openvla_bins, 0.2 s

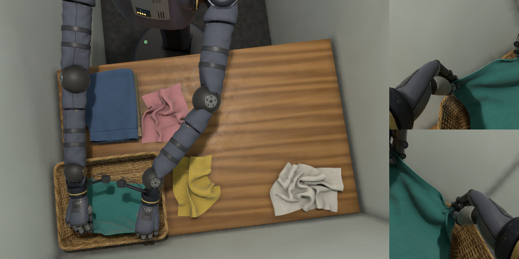R -382 352 1029, 3 69 73, 4 73 -69, 0, tips 19 50 120, 23 62 127, 4 55 126, -12 48 121, -28 51 109. L -186 362 999, -15 64 75, 6 -75 66, 0, tips 17 -41 125, 22 -55 127, 4 -48 126, -13 -47 121, -28 -49 109. Base. Camera 1169, 0 -10 -100

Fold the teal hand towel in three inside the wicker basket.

128 124 129 131 128 127 0 128 128 128 128 128 128 128 128 128 128 128 128 128 128 128 128 122 130 130 129 127 1 128 128 128 128 128 128 128 128 128 128 128 128 128 128 128 128 128 128
